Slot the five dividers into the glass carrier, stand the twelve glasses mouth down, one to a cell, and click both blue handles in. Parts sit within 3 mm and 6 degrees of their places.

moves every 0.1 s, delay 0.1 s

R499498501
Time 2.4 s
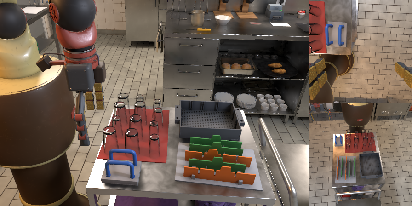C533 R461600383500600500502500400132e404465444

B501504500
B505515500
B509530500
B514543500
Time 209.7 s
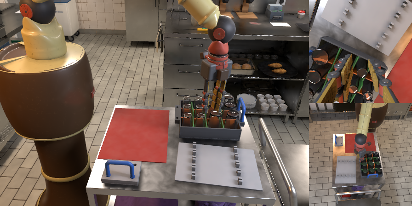C533 R547632453501600501411501455034e467501484

R440504464500477501500
R440505464500477501500
R441505463499477501500
R441505464499477501500
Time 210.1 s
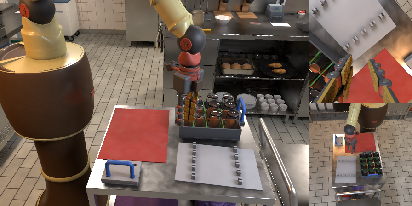C533 R523635437501600501430501429034e455494476

R441504464500477501500
R440504464500477500500
R441505464499477500500
R445505467499479501500
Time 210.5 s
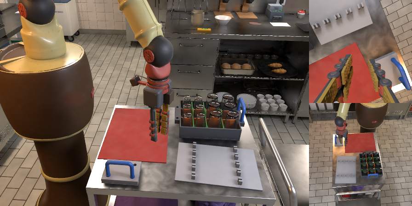C533 R499637422501600501457501410034e443491468

R451503471499481501500
R462502476499485501500
R471501483499489501500
R481501489499492501500
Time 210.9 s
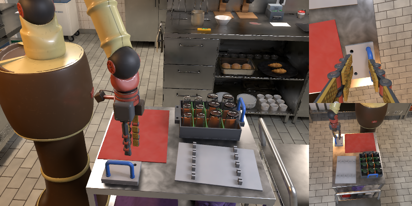C533 R479640409501600501482501402034e434490461

R487500494499495501500
R493499497
R495498498500499500500
hold
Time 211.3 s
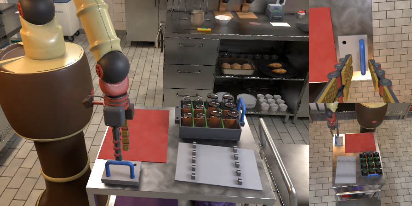C533 R473640406500600500490500400034e431490459

hold
hold
hold
hold
R500498502
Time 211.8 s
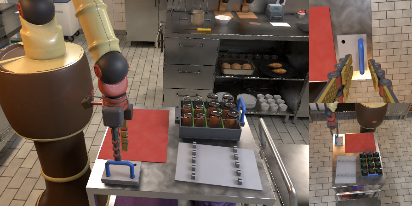C533 R473640405500600500491500400034e431490458

hold
R500498502
hold
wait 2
R498504500
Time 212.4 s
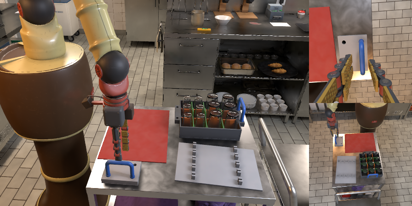C533 R473640406500600500491500400034e431490459

R498509499
R498516498500499500500
R499517498
R499515500
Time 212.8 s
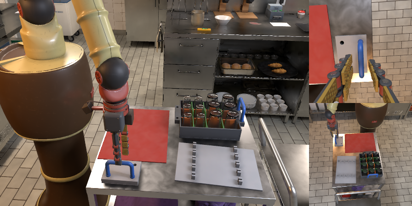C533 R473645405500600501492501400034e432493457

R499509501499500500466
R499504501
hold
R499500501
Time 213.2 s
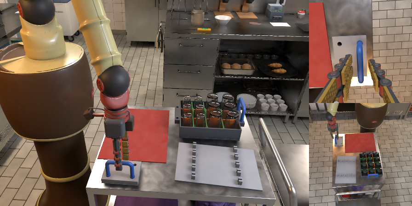C533 R473650404500600500492500400034e434496455

hold
hold
hold
hold
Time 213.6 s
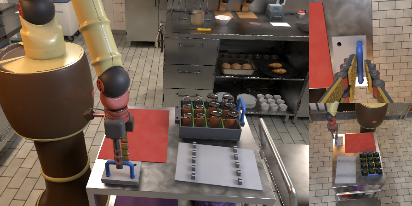C533 R473650404500600500492500400013e434497455

hold
hold
hold
hold
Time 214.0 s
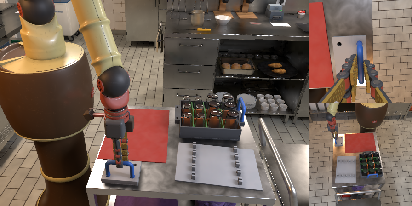C533 R473650404500600500492500400011e434496455

R499491501
R499481501
R499466502
R500457504500502500500
R506458511500506500500
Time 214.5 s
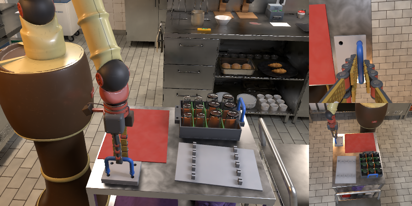C533 R473644405500600500492500400011e432492457

R512467521501511500500
R522480535501519500500
R529488546501526500500
R534492554500530500500
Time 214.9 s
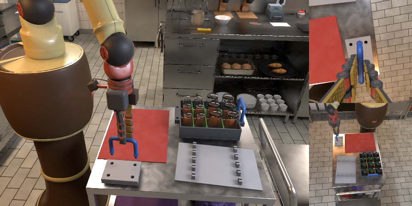C533 R478630412500600500476500403011e430484466

R535492557500532500500
R535492558501533499500
R534493558501533499500
R534493557501533499500
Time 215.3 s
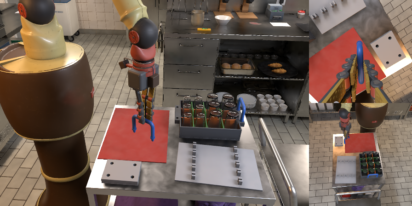C533 R493628435499600499436499423011e436480479

R535493557501533499500
R536492557501533499500
R536492557501532499500
R534493554501530499500
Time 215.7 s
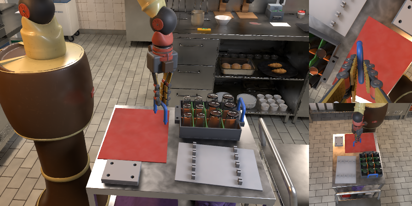C533 R507625458499600499408499460011e442480490

R531495550501528499500
R525502540501523499500
R518511530501517499500
R509520517501510499500
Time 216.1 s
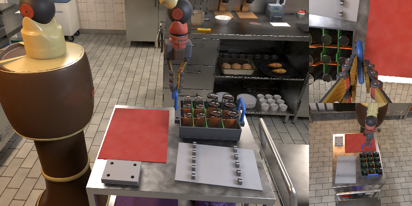C533 R521624478499600499400499498011e449481499

R504523507501505499500
R500519501
R498512499
R499505499
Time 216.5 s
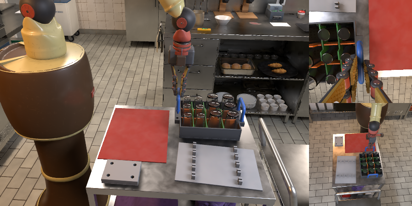C533 R524633483499600500400499508011e454486500

R499503500
hold
hold
hold
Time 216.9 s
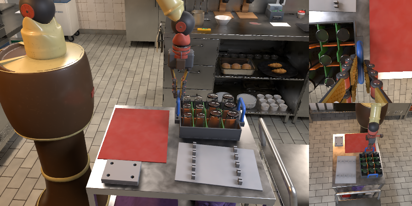C533 R524635483500600500400500507011e455487499

hold
hold
R498498500
hold
R498498499
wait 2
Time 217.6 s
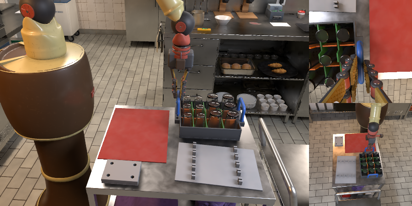C533 R523635482500600500400500507011e455487499

hold
R499499501
R498500501
R498501501
R498502500
R498502500
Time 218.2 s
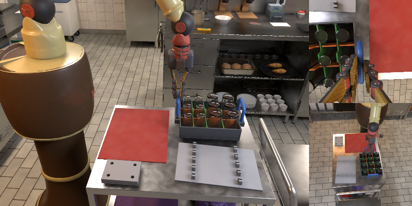C533 R523636482500600500400500507011e455487499

R498503500
R499503500
R499504500
R499504500
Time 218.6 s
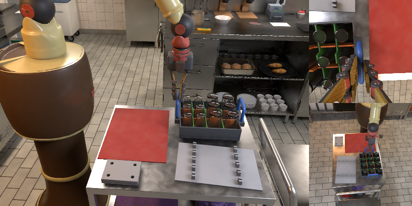C533 R523638482500600500400500507011e456488499

R499504501
R499503501
R499503501
R498503500
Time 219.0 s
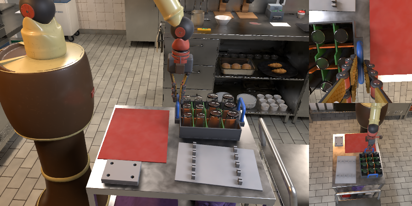C533 R523640482500600500400500507011e457490499

R498504500
R498505501
hold
R500499500
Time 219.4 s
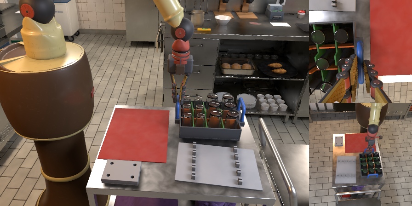C533 R523641482500600500400500507011e458490499

R498499501
hold
hold
R498499501
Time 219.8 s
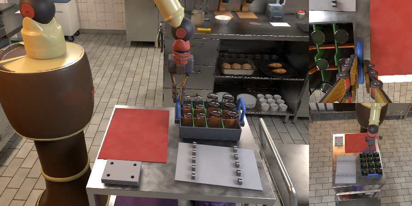C533 R524641482500600500400500507011e458490499

hold
hold
R497498501
R497497501
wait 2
R497498501500500500514
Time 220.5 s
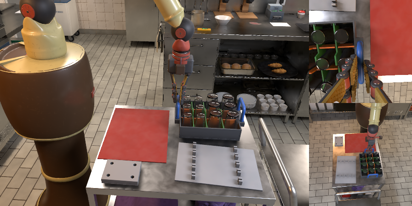C533 R523641482500600500400500507011e457490499

R497499501500500500508
hold
hold
hold
